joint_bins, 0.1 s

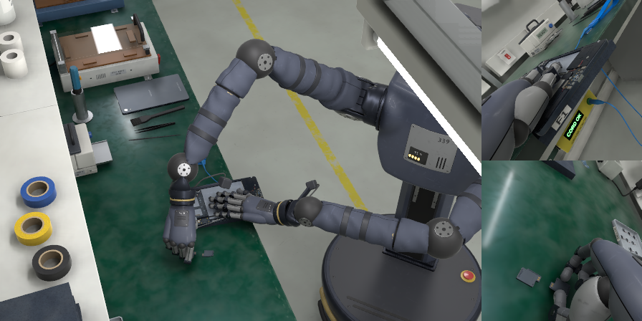R joints -41 142 -7 81 22 30 102, 596 -439 803, 4 1 -100, 91 41 4, 6, tips 18 32 106, 18 61 108, 6 45 63, -10 43 56, -22 42 50. L joints 77 -19 -91 66 81 -28 -5, 408 -380 761, 3 -40 -92, -4 91 -40, 29, tips 55 -104 74, 27 -143 97, 4 -153 102, -18 -144 98, -40 -123 85. Torso joints 482. Camera 1495 156 2207, -63 -32 -71, -44 90 -1

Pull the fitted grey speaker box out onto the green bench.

127 127 128 128 128 128 128 2 128 128 128 128 128 128 128 128 128 128 128 128 128 128 128 128 128 128 128 128 128 128 38 128 128 128 128 128 128 128 128 128 128 128 128 128 128 128 128
